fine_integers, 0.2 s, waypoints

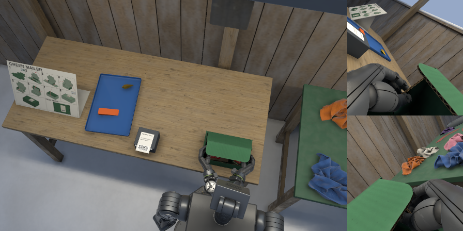R 478 -101 937, 92 25 -32, 26 -97 0, 4, tips 13 44 101, 18 62 105, 3 59 105, -11 55 101, -23 57 92. L 481 89 934, 96 -27 5, -27 -96 -1, 1, tips 14 -47 101, 19 -61 105, 3 -60 105, -11 -58 102, -23 -57 91. Base. Camera -125 116 2594, 42 11 -90, 20 -98 -2
47815,-10095,93740,-24074,-3166,-17343,436,1272,4381,10132,1767,6217,10529,316,5937,10523,-1059,5513,10113,-2275,5688,9178,48127,8865,93383,20263,-2851,21284,58,1425,-4750,10136,1856,-6102,10521,302,-6035,10543,-1074,-5792,10210,-2256,-5691,9133,0,0,0

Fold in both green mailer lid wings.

47791,-10034,93675,-24058,-3202,-17322,903,1272,4081,10132,1767,6417,10529,317,6169,10550,-1059,5913,10114,-2275,6088,9178,48030,8732,93297,20260,-2868,21211,0,1610,-6151,9335,1749,-5020,10334,322,-5520,10405,-1065,-5658,10178,-2253,-5687,9135,7,-2,-3
